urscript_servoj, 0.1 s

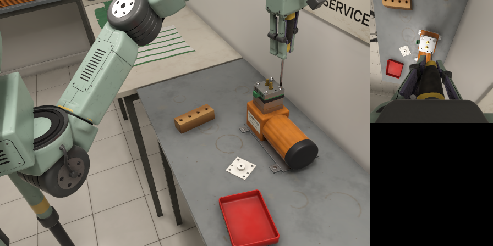R joints -39 122 85 58 -117 -110 -129, 798 49 274, 0 0 -100, 97 23 0, 24. Torso joints 618. Base. Camera 375 -552 665, 19 74 -64, 93 -34 -11
servoj([-0.6765, 2.1357, 1.4907, 1.0075, -2.0343, -1.9199, -2.2440])
rq_move(203)
set_torso([0.618])
set_base([0.000, 0.000, 0.0000])

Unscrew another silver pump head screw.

servoj([-0.6594, 2.1267, 1.4626, 0.9764, -2.0062, -1.9550, -2.0784])
rq_move(255)
set_base([0.000, 0.000, 0.0001])
